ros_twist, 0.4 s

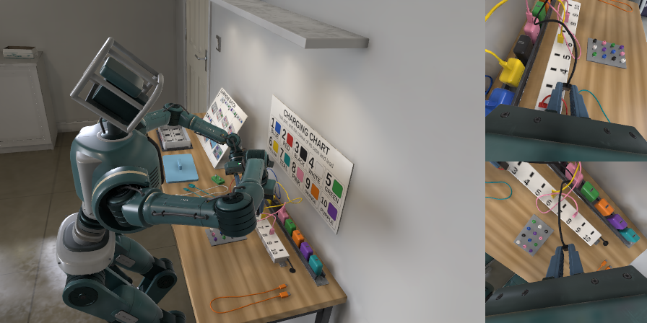R 457 -136 175, 16 12 -98, 82 -56 6, 11. L 496 129 70, 2 -69 -73, -100 -2 -1, 16. Base. Camera 56 -1061 910, 30 82 -49, 95 -31 6

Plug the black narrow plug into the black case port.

right_twist: {linear: {x: 0.000, y: 0.000, z: 0.000}, angular: {x: 0.00, y: 0.00, z: 0.00}}
right_gripper: {position: 0.000}
left_twist: {linear: {x: 0.039, y: -0.003, z: 0.005}, angular: {x: 0.00, y: 0.00, z: 0.00}}
left_gripper: {position: 0.000}
cmd_vel: {linear: {x: 0.000, y: 0.000}, angular: {z: 0.000}}
